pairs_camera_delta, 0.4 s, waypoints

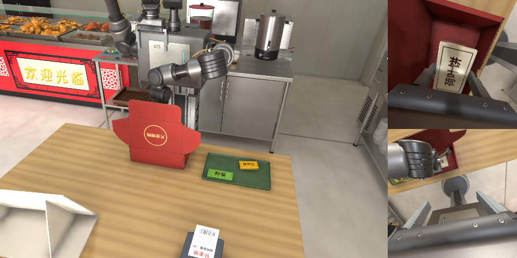R -178 -354 1180, -4 84 54, -97 -17 19, 110. L -151 22 1276, -3 84 54, 20 -53 83, 74. Base. Camera 836, 4 -84 -54

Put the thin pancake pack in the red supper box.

R: position x=+0 y=+0 z=+0 | L: position x=-2 y=+38 z=+24 rotation rx=+0.0 ry=+0.1 rz=+0.0 grip=-13 | base forward=+0 left=+0 turn_left=+0.0
